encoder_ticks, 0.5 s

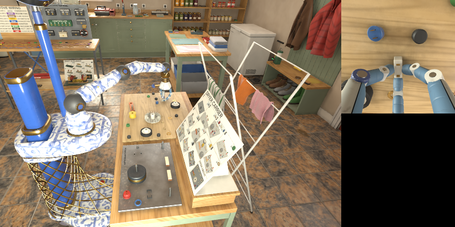R joints -43 70 -33 36 32 79 -42, 602 356 31, 0 0 -100, 42 91 0, 15, tips 0 -16 146, 13 8 146, -13 8 146. Torso joints 527. Base. Camera 410 -1040 837, 14 82 -56, 99 -15 4
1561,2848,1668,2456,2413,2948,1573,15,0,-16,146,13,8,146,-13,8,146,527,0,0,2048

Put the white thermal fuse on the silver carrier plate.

1563,2837,1667,2447,2409,2966,1581,0,0,-5,141,0,0,139,-1,1,139,527,0,0,2048
